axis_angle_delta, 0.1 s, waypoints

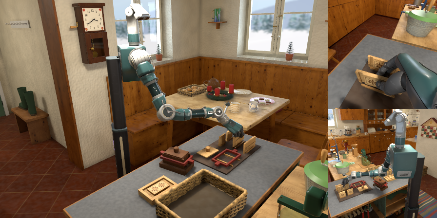R 633 -347 894, 43 26 -86, 51 -86 0, 6, tips 15 36 125, 24 56 126, 6 57 125, -9 40 61, -21 39 55. Base. Camera -170 -1648 1632, 22 91 -35, 97 -25 -4

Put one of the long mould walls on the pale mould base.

position: -11.7 -6.4 4.5; rotation: 0.19 0.56 0.81 0.1; gripper: 0.0; thumb: 0.2 1.2 -0.4; index: -0.1 -0.7 -0.2; middle: 0.0 -0.4 -0.2; ring: -0.1 0.1 -0.3; little: 0.0 0.1 -0.3
base: 0.0 0.0 0.0
